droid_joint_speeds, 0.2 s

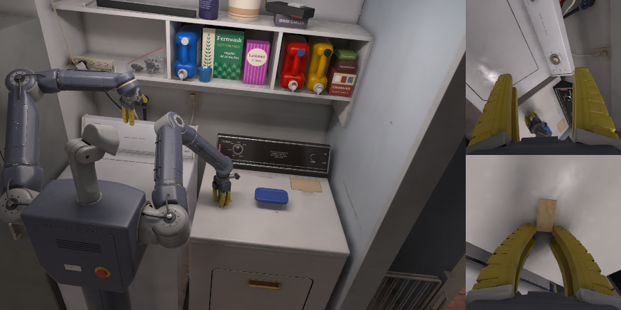R joints 109 -17 140 101 61 52 151, 571 -348 915, 0 0 -100, -80 -60 0, 26. L joints 129 23 -102 101 -122 102 123, 626 78 1352, 59 10 -80, 80 -24 55, 100. Camera -648 -434 2028, 83 3 -55, 10 -99 8

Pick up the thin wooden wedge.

[0.03, -0.01, -0.01, 0.02, -0.02, 0.02, 0.00, 0.80, -0.05, 0.02, 0.03, 0.06, -0.06, -0.12, -0.04, 0.09]
